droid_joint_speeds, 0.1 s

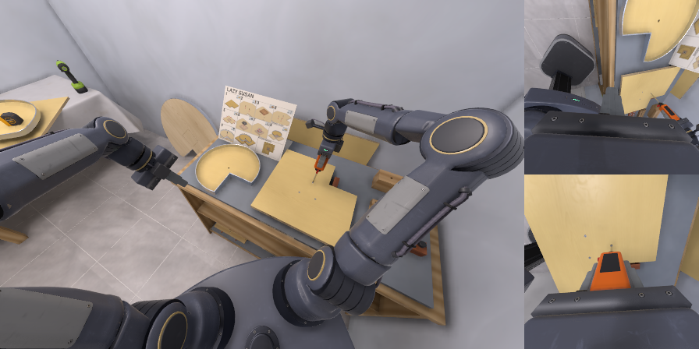R joints 36 22 28 91 -32 69 -46, 454 -372 214, 0 0 -100, 74 -67 0, 42. L joints -11 11 -7 102 7 67 42, 415 149 290, 1 -42 -91, 64 -69 33, 0. Torso joints 553. Base. Head -14 52. Camera 44 -18 740, 60 -15 -79, -24 -97 0

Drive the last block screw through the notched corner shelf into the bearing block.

[0.00, 0.00, 0.00, 0.00, 0.00, 0.00, 0.00, 0.71, 0.00, 0.00, 0.00, 0.00, 0.00, 0.00, 0.00, 1.00, 0.000, 0.000, 0.000, 0.00, 0.00, 0.00]
